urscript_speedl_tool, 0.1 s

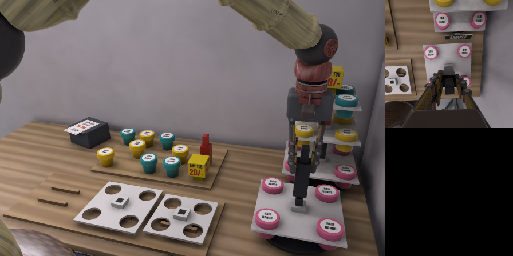R 246 422 667, 2 100 0, 95 -2 -31, 31. Base. Camera 618, -2 43 90, 100 4 0

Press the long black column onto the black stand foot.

speedl(in_tool([-0.001, 0.000, 0.020, -0.06, -0.05, 0.00]), a=5)
rq_move(215)
set_base([0.000, 0.000, 0.00])
